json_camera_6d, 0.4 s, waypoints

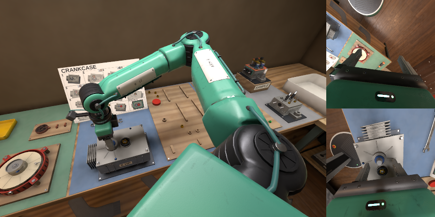R -207 122 565, 0 74 67, -30 -64 70, 68. L -517 157 77, 0 74 67, -66 51 -56, 110. Base. Head -49 42. Camera 598, 0 -74 -68
{"right": {"position": [-0.207, 0.122, 0.565], "rotation": [-0.953, 0.201, -0.225, -0.302, -0.643, 0.703], "gripper": 0.068}, "left": {"position": [-0.517, 0.157, 0.077], "rotation": [0.751, 0.446, -0.487, -0.660, 0.506, -0.555], "gripper": 0.110}, "base": [0.000, 0.000, 0.000], "head": [-0.849, 0.739]}

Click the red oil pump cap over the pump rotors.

{"right": {"position": [-0.092, 0.062, 0.655], "rotation": [-0.934, 0.238, -0.268, -0.358, -0.632, 0.687], "gripper": 0.068}, "left": {"position": [-0.516, 0.157, 0.077], "rotation": [0.751, 0.447, -0.486, -0.660, 0.505, -0.555], "gripper": 0.110}, "base": [0.000, 0.000, 0.000], "head": [-0.847, 0.739]}
